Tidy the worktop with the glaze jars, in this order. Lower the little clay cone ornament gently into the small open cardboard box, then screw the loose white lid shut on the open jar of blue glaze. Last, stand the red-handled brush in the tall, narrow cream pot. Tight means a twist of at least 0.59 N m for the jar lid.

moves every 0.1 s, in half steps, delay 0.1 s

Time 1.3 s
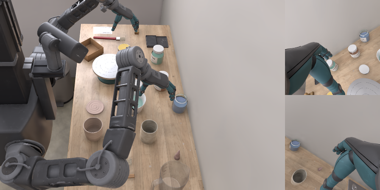C550 R525711428500600499600500508096t515488623i521606624m504606625r487607622e486694341 L492730550501600500400501492096t515512623i521394624m504394625r487393622e401743557

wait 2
Le512512498
Le520520497
Le522520495
Le522520495
Le523522494
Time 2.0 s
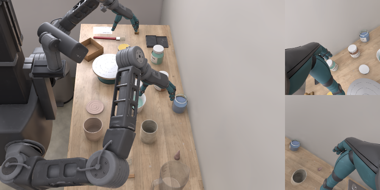C550 R525711428500600499600500508096t515488623i521606624m504606625r487607622e486694341 L492730550501600500400501491096t515512623i521394624m504394625r487393622e406748556

Le528522493
L502500499t500498501i500502501m500502500r500502500e529522492
R502500486 L509506485500502500500t500489501i500512501m500512500r500512500e515512496
R502500465 L516512466500506500500m500512500r500512500e493492503
R504500441 L527522445500508500500t500487500i500512500m500512500r500512500e489482506
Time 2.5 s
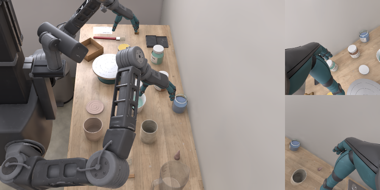C550 R525711426500600499600500508096t515488623i521606624m504606625r487607622e486695338 L493731548501600500400501493088t515505624i521403626m504401625r487401622e410751555

R506500421 L536530427500510500500t500488500i500511500m500512500r500512500
R509500406 L545534415500512500500t500487500i500512500m500512500r500512500
R510500400 L548534410500514500500t500493500i500509500m500510500r500510500e505460509
R507500410 L543532417500514500500t500495500m500505500r500505500e509454508
R505500424 L538526429499512498500t500498500i500501500m500501500r500503500e508454507
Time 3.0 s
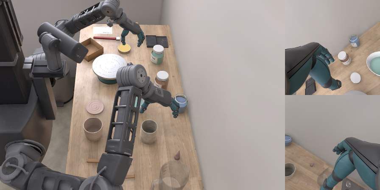C550 R527711403500600499600500508096t515488623i521606624m504606625r487607622e481700318 L503740527500600500400500504055t515489624i521419626m504419625r488418622e411741557

R506498431 L534524437499510498500t500489499i500506499m500502499e532488498
R506500428 L537526432499510498500t500499500i500501500m500501500
R507500423 L545532415499512498500t500501500m500501500
R506500434 L549536407500512500500
R505500452 L547536406500514500500t500501500
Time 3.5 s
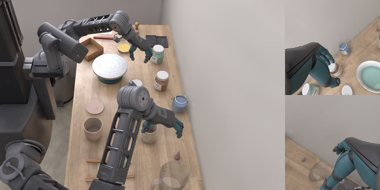C550 R529711382500600499600500508096t515488623i521606624m504606625r487607622e474705304 L515749505500600500401500515050t515486624i521421626m504420625r488420622e428749552

R503500475 L547534408500514500500
R500500490 L547536408500514500500
L547536408500514500500
L547538408499514498500
L547536408499514498500
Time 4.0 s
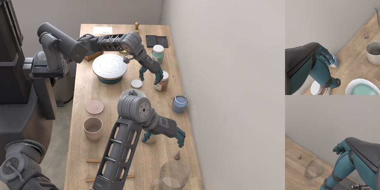C550 R529711378500600499600500508096t515488623i521606624m504606625r487607622e473706302 L527758482500600500404500527050t515486624i521421626m504420625r488420622e448758539

L547536408500514500500
L547536408500512500500
L547538408499512498500
L545538410499514498500
L545536410502514499500
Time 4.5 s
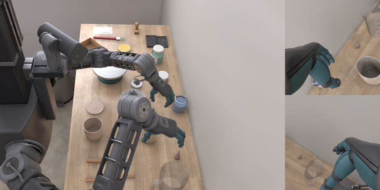C550 R529711378500600499600500508096t515488623i521606624m504606625r487607622e473706302 L539768457500600500408500538050t515486624i521421626m504420625r488420622e463763522

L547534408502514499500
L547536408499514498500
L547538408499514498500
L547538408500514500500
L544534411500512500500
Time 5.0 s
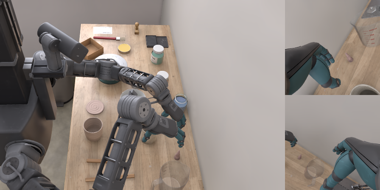C550 R529711378500600499600500508096t515488623i521606624m504606625r487607622e473706302 L552778432500600501414499550050t515486624i521421626m504420625r488420622e474763502

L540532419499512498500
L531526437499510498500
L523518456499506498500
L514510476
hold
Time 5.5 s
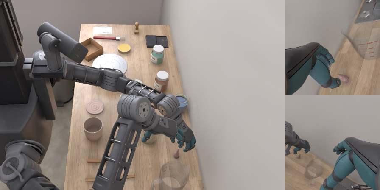C550 R529711378500600499600500508096t515488623i521606624m504606625r487607622e473706302 L561785415500600500418500558050t515486624i521421626m504420625r488420622e478761488

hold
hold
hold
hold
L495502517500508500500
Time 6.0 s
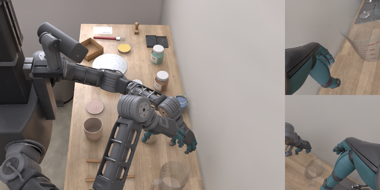C550 R529711378500600499600500508096t515488623i521606624m504606625r487607622e473706302 L561785415500600500418500557050t515486624i521421626m504420625r488420622e478761488

L491502533500518500500
L486504553500524500500
L482506558500528500500
L482508563498530501500
L484510559498528501500
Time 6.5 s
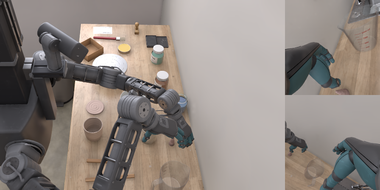C550 R529711378500600499600500508096t515488623i521606624m504606625r487607622e473706302 L557787428500600500433500574050t515486624i521421626m504420625r488420622e474764499

L487528541501520502500
L492548522501510502500e487512518
L498560507
L500558503
L500554500500500500500
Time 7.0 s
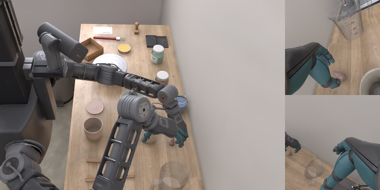C550 R529711378500600499600500508096t515488623i521606624m504606625r487607622e473706302 L556797434500600500440500580050t515486624i521421626m504420625r488420622e471768503

L500546500
L502532499
L502520499
L500510500
hold
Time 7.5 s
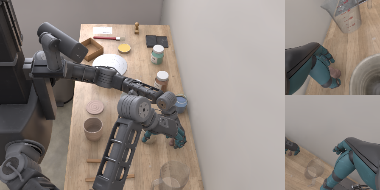C550 R529711378500600499600500508096t515488623i521606624m504606625r487607622e473706302 L556806434500600500440500580050t515486624i521421626m504420625r488420622e469771503

hold
hold
Lt500488500i500512500m500512500r500512500
hold
Lt500489500i500513500m500512500r500512500
Lt500490500i500513500m500512500r500512500
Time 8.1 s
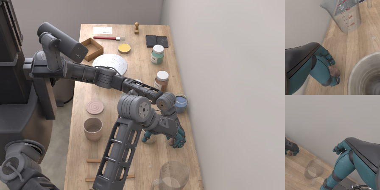C550 R529711378500600499600500508096t515488623i521606624m504606625r487607622e473706302 L555807434500600500440500580030t515476624i521432626m504431625r488431622e469771503

Lt500491500i500506500m500510500r500505500
Lt500492500i500506499m500505500r500506500
Lt500498499m500500499r500506500
Lt500493497i500506498m500502498
Lt501488495i499508497m500505497
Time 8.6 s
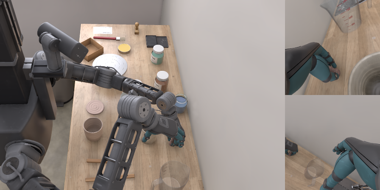C550 R529711378500600499600500508096t515488623i521606624m504606625r487607622e473706302 L555806434500600500440500580017t515470625i521440626m504438626r487442622e469771503

Lt501489496i499506498m500504498
L500492500t501491498m500505499r500502500
L500476500
L500458500t500492498
L500444500t500491498m501504498
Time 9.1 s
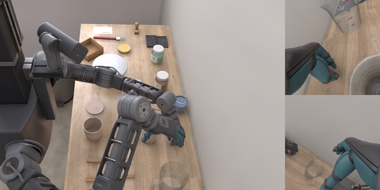C550 R529711378500600499600500508096t515488623i521606624m504606625r487607622e473706302 L555802434500600500440500580015t515470624i521441625m503439626r487446622e470770503

L492430509500498500500
L479416525500492500500
L464412542500488500500
L449424554500484500500
L438434563500482500500t500489496i500506498m500505498
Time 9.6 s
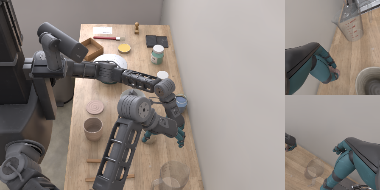C550 R529711378500600499600500508096t515488623i521606624m504606625r487607622e473706302 L550783440500600500435500576015t515470624i521442625m504438625r487446622e468765513

L434442568501482502500t500487496i500507498
L434444571501482502500
L433446569500482500500m500506498
L434450568498482501500e452478564
L439454564500484503500
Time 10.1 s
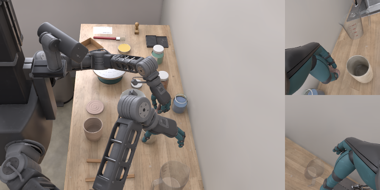C550 R529711378500600499600500508096t515488623i521606624m504606625r487607622e473706302 L532767458501600500423501564014t515469624i521442625m504438626r487446622e456762531

L449460554501488502500
L462472538501490502500
L478484523t501489497i500505498
L492492509t501492498i500504499m501505498
hold
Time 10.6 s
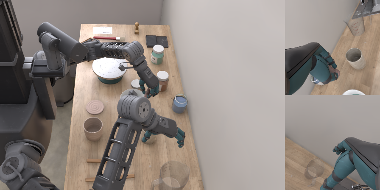C550 R529711378500600499600500508096t515488623i521606624m504606625r487607622e473705302 L521759469500600500418500557014t515469624i521442625m503438626r487446622e449758538

hold
hold
B500503501
B500513503
B500527506
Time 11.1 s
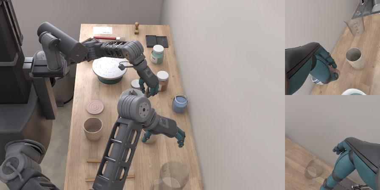C550 R529711379500600499600500508096t515488623i521606624m504606625r487607622e473705304 L521759470500600500418500557015t515469624i522442625m504438626r487446622e449758540

B501540510
B501550512
B501557514
B502561515
B503561515
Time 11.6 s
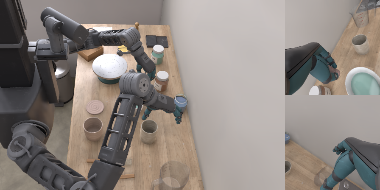C550 R529711409500600499599500512096t515488623i521606624m504606625r487607622e476705335 L517759500500600500415499553015t515469624i522442625m504438626r487446622e441758570

B503558514
B503551512
B504540510
B503527507
B501514503
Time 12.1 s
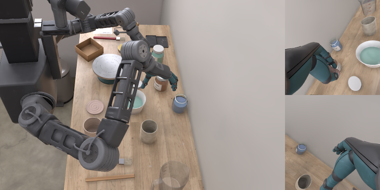C550 R528711444500600499599500517096t515488623i521606624m504606625r487607622e479705364 L512759534500600501413499549015t515469624i522442625m504438626r487446622e434758596

hold
hold
hold
hold
hold
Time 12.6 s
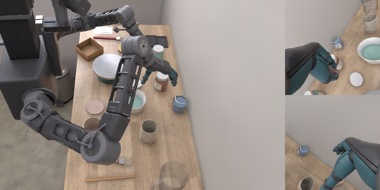C550 R528711445500600499599500517096t515488623i521606624m504606625r487607622e479705364 L512759535500600500413500549015t515469624i522442625m504438626r487446622e434758597

hold
L498500501
L483506514500506500500
L465512528500510500500
L444520542500516500500
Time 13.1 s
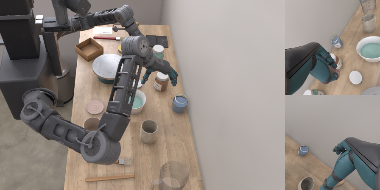C550 R528711445500600499599500517096t515488623i521606624m504606625r487607622e479705364 L508760538500600500415500552015t515469624i522442625m504438626r487446622e429758600

L430526554500522500500
L423530561500524500500
L423530561498524501500
L440522544498518501500i499504499m500506497
L461512528501512502500t500490498
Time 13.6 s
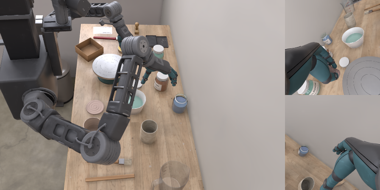C550 R528711446500600499599500517096t515488623i521606624m504606625r487607622e479705364 L489767552500600500426500568015t515469624i521442626m504438626r487446622e399749611

L471510522501508502500t500491498e447436514
L471510522498508501500e437388513
L472510519498510501500e445340503
L472510519500512500500e458324484
L462514530500512500500e452366474
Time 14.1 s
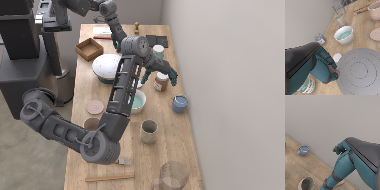C550 R528711446500600499599500517096t515488623i521606624m504606625r487607622e479706364 L481770558500600500433499574014t515469624i521442626m503439625r487446622e385716612

L448518541500514500500t500489497i500505498
L438522548498518501500t500491498i500504499
L430524554498522501500
L422528559500524500500t500490497
L417530562500526500500t500491497
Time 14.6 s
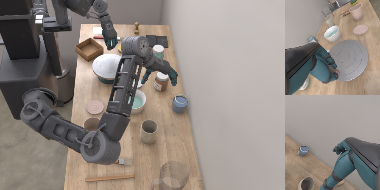C550 R528711445500600499599500517096t515488623i521606624m504606625r487607622e479705364 L464776571500600500446500584014t515470624i521442626m503439625r487446622e369702605

L417530562498526501500t500490497i499504498
L419530563498526501500t500489497i499505498
L421530562500526500500t500487496i499506498m501507497
L426528558501524502500
L435524550501520502500
